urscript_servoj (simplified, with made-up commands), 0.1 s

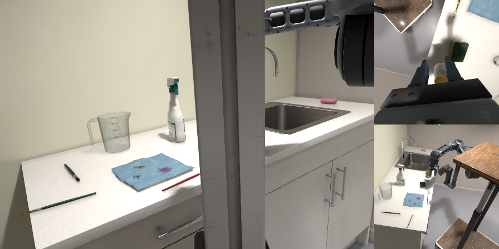R joints 40 102 -85 133 -78 86 -62, 651 137 966, 0 0 -100, 42 91 -1, 42. Torso joints 244. Camera -78 274 1130, 97 4 -26, 2 -100 -8
servoj([0.6901, 1.7819, -1.4858, 2.3187, -1.3556, 1.4937, -1.0841])
rq_move(142)
set_torso([0.244])

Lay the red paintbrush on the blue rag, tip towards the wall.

servoj([0.5677, 1.7838, -1.5451, 2.3169, -1.3914, 1.4486, -0.8067])
